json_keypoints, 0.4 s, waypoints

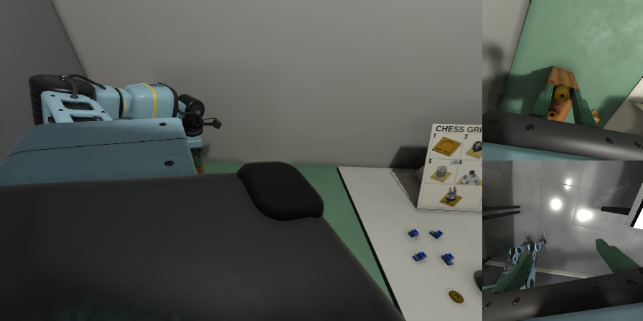R 350 -508 434, 0 0 -100, 0 -100 0, 110. L 135 702 120, 0 0 -100, -17 -99 0, 33. Base. Head 70 40. Camera 78 80 624, 26 72 -64, 94 -34 0
{"right": {"points": [350.0, -507.5, 553.9, 350.5, -442.8, 433.8, 350.2, -572.7, 434.0]}, "left": {"points": [135.6, 702.2, 240.0, 130.7, 675.9, 120.1, 139.6, 727.9, 119.9]}, "base": [0.0, 0.0, 0.000], "head": [1.220, 0.700]}

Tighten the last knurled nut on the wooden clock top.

{"right": {"points": [350.0, -507.9, 554.0, 350.4, -443.1, 433.9, 350.2, -573.1, 434.1]}, "left": {"points": [135.5, 702.3, 240.2, 128.9, 684.2, 120.2, 141.9, 719.6, 120.1]}, "base": [0.1, -0.1, 0.000]}
